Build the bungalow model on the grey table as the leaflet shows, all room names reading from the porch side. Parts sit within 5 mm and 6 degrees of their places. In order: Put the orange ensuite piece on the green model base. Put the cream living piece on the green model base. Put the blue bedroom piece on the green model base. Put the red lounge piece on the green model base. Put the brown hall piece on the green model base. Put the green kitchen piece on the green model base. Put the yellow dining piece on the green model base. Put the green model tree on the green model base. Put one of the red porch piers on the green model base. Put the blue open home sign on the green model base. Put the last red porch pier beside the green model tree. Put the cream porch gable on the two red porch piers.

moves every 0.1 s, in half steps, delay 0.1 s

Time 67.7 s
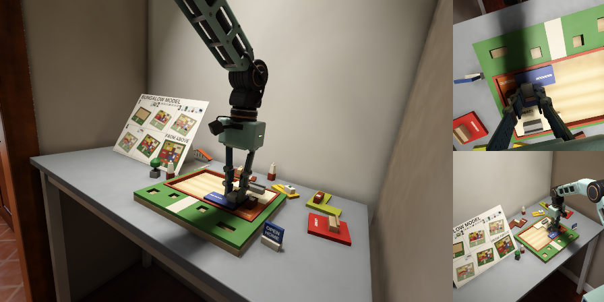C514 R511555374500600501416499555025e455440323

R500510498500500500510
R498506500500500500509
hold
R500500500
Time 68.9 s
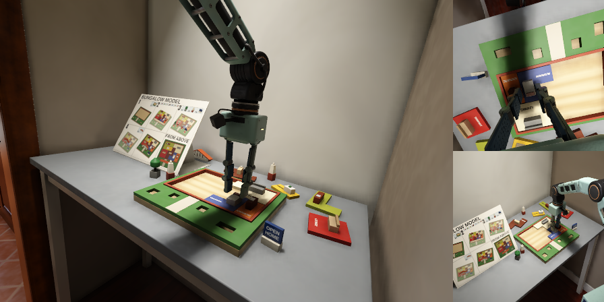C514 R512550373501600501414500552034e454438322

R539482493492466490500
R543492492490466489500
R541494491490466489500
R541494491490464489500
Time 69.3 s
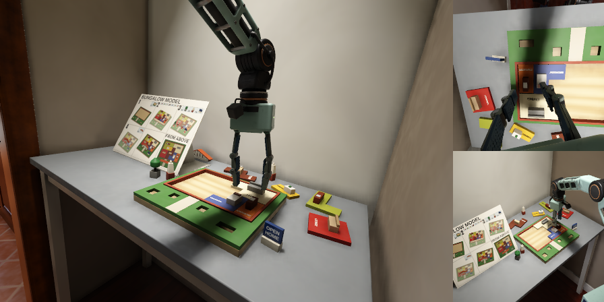C514 R521545371509600496405510529065e454438322

R541496491490464489500
R541500491488466489500
R541500491488466491500
R543500492488466491500
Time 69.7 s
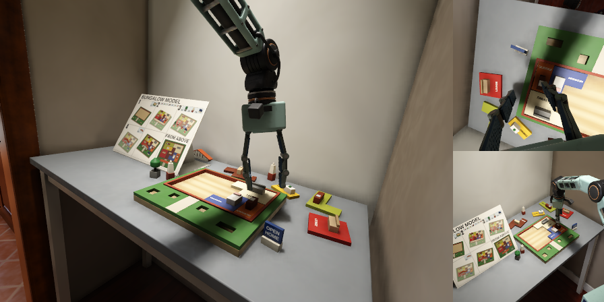C514 R529544369518598492402518502066e456441322

R541500491488466491500
R541500491486466490500
R541500491483466492500
R541498491483466492500
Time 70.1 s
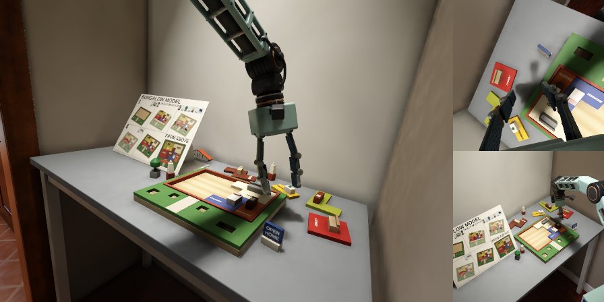C514 R539544368527596489406523474066e458444323

R541500491483468492500
R541500491483468492500
R541500493481468493500
R541502491481468493500
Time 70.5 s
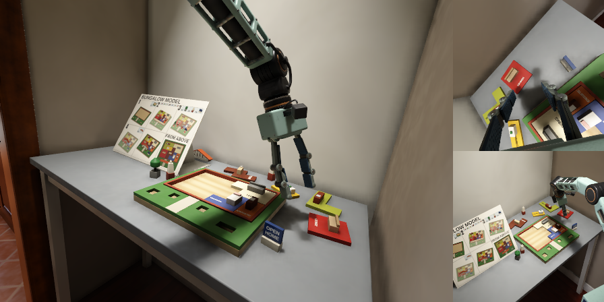C514 R548544366536592485417523449066e460447324

R541502493481468493500
R541504491481468493500
R541504491479470495500
R541508491479470495500
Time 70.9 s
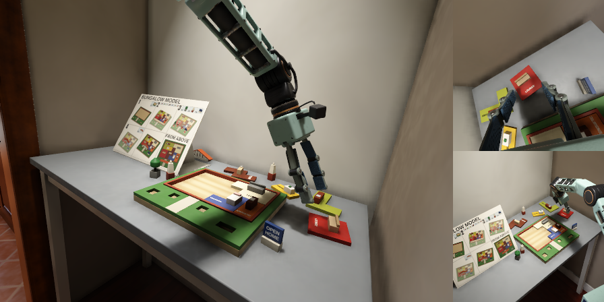C514 R557544364544588481434517427066e462451326

R539510493479470495500
R537514492479472495500
R534516496481476495500
R524522495486484497500
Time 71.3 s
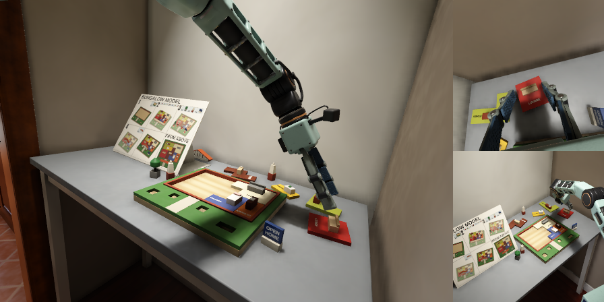C514 R566547362551583477452506412066e465457327

R515522497492490498500
R507516498496494499500
hold
R500500500
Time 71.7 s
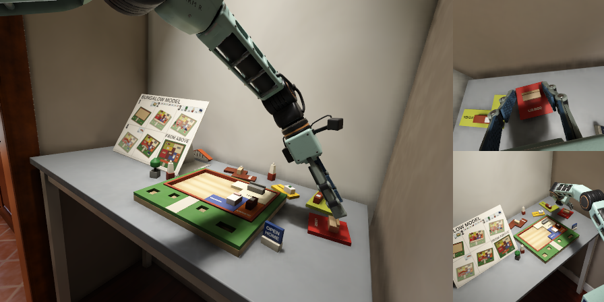C514 R569551361554580476460500408066e467462329

hold
R500502500
R498514500
R498526500502500500500
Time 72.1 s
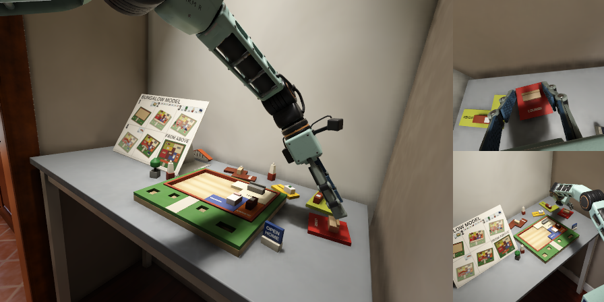C514 R569551361555580476460500408066e466462329

R500532500
R500532498
R500528500
R500524502
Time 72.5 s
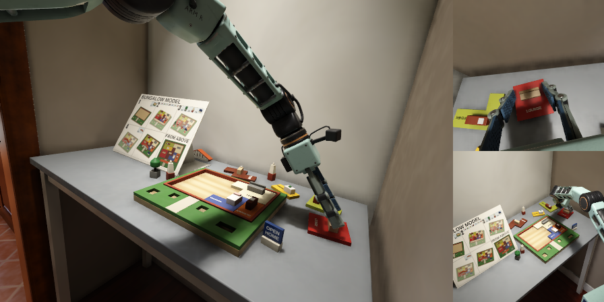C514 R569557361554581477460500408066e467464329

R500512500
hold
hold
R500500500500500498460
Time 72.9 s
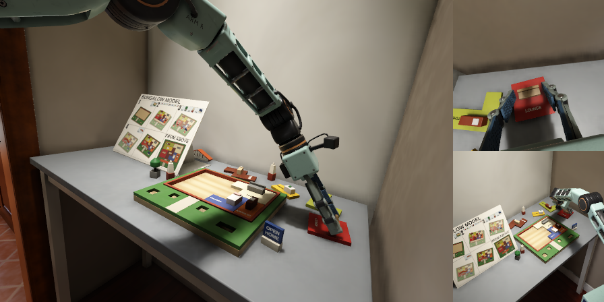C514 R569561361555581477460500408066e468466330

R500500500500500498460
R500500502500500500460
R500500502500500500460
R500500500500500500460
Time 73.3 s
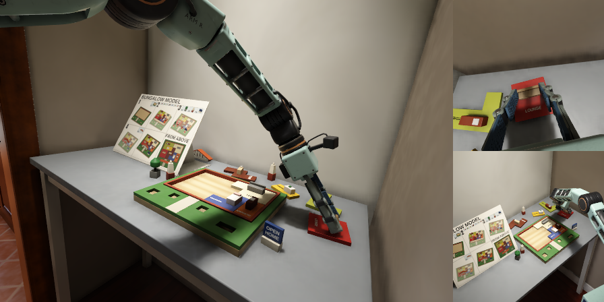C514 R569560361555580477460501408049e467466330

R500500500500500500490
R500500500502500500490
R500500500500500500490
hold
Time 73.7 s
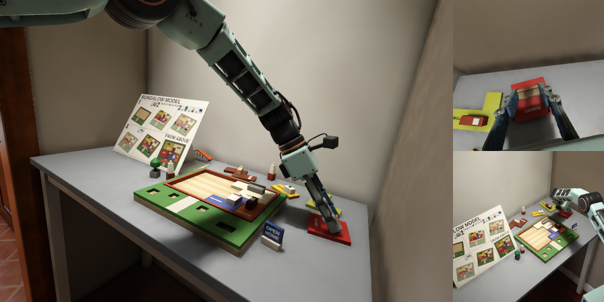C514 R569560361555580477460501408049e467466330

hold
hold
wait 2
R500480502
R493458502500496500500
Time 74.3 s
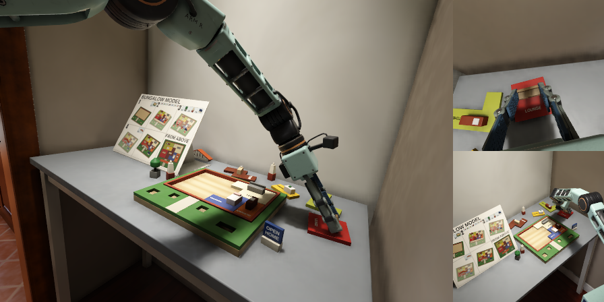C514 R569560361555580477460501408049e467466330

R473438510501488502500
R453436517500480502500
R432446525500470500500
R421464530500464502500
